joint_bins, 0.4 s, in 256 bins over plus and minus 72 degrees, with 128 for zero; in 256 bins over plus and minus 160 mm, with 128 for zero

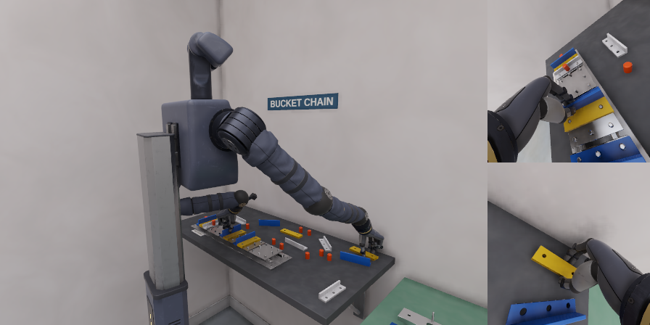R joints 44 11 -44 34 26 -32 19, 688 -199 15, 1 0 -100, 100 5 1, 36, tips 15 21 124, 24 72 125, 7 71 125, -10 40 66, -21 39 60. L joints -22 -1 -16 114 -46 -107 111, 265 256 60, 4 8 -100, 22 -97 -7, 0, tips 14 -38 124, 22 -53 126, 6 -54 125, -10 -43 56, -22 -41 51. Torso joints 914. Base. Camera -322 -890 617, 50 85 -18, 86 -51 -2

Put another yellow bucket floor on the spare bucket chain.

128 128 128 128 128 128 128 45 128 131 128 128 125 128 128 125 128 128 128 128 128 128 128 128 128 128 127 128 129 129 0 128 128 128 128 128 128 128 128 128 128 128 128 128 128 128 128 128 128 128
